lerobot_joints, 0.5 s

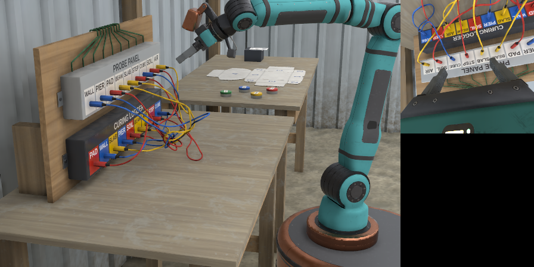R joints -19 -17 107 -37 49 49, 629 93 329, 77 -21 -61, 26 97 -1, 100. Camera 594 1914 637, -1 -95 -30, -100 1 -1
{"j1.pos": -19.4, "j2.pos": -16.8, "j3.pos": 106.9, "j4.pos": -36.8, "j5.pos": 49.2, "j6.pos": 48.5, "grip.pos": 91}

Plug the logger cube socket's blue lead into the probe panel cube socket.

{"j1.pos": -25.0, "j2.pos": -18.5, "j3.pos": 108.1, "j4.pos": -42.6, "j5.pos": 51.7, "j6.pos": 55.9, "grip.pos": 91}
